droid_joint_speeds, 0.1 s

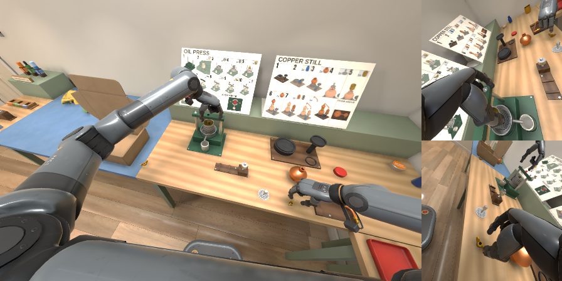R joints 45 111 -90 136 102 -11 -39, 358 -321 59, 1 0 -100, 60 80 0, 15, tips 17 24 124, 25 68 125, 6 44 75, -13 40 67. L joints 56 43 -43 90 81 -69 -20, 638 67 212, 0 0 -100, -39 92 0, 44, tips 17 -5 124, 27 -87 125, 6 -44 75, -13 -40 67. Torso joints 694. Base. Camera 127 9 645, 65 8 -76, 12 -99 0

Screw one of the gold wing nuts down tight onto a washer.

[0.00, 0.00, 0.00, 0.00, 0.00, 0.00, 0.00, 0.84, 0.000, 0.000, 0.000, 0.000, 0.000, 0.000, 0.000, 0.000, 0.000, 0.000, 0.000, 0.000, -0.48, 0.45, 0.27, 0.40, 0.49, -0.18, -0.84, 0.72, 0.004, -0.032, -0.001, -0.002, 0.029, 0.000, 0.000, 0.000, 0.000, 0.000, 0.000, 0.000, 0.000, 0.000, 0.000, 0.00]
